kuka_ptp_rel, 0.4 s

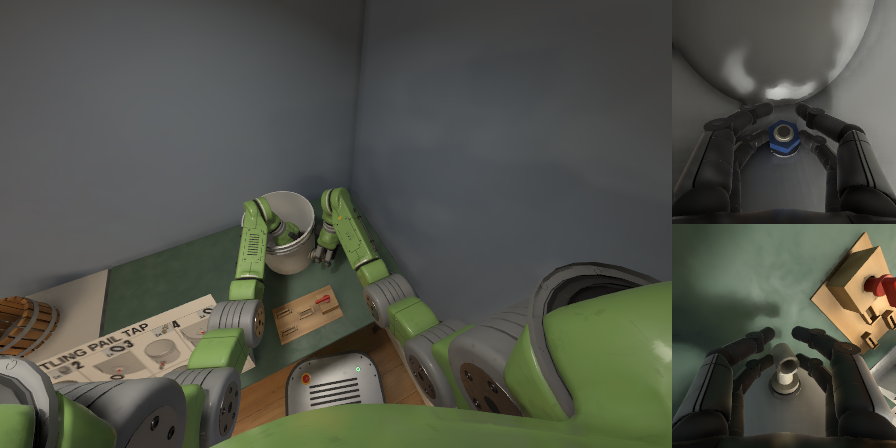R joints -15 9 33 58 140 141 -3, 482 -34 71, -22 18 -96, -81 51 28, 18, tips 18 -17 147, 18 17 147, -18 19 147, -18 -19 147. L joints -5 8 33 56 164 121 -66, 533 50 67, -6 -41 -91, 84 -51 18, 23, tips 18 19 147, 18 -19 147, -18 -24 148, -18 25 148. Torso joints 719. Base. Camera 106 -11 815, 57 -9 -82, -15 -99 0

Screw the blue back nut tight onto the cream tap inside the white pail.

R: SET_middle({middle_x 0.0, middle_y -2.0, middle_z -1.0})
R: SET_ring({ring_x 0.0, ring_y 1.1, ring_z -1.0})
L: PTP_REL {A1 -0.36, A2 -1.78, A3 0.74, A4 2.03, A5 -0.03, A6 -1.05, A7 0.00}
L: GRIP(23.5)
L: SET_middle({middle_x 0.0, middle_y 3.1, middle_z -2.0})
L: SET_ring({ring_x 0.0, ring_y -3.4, ring_z -1.3})
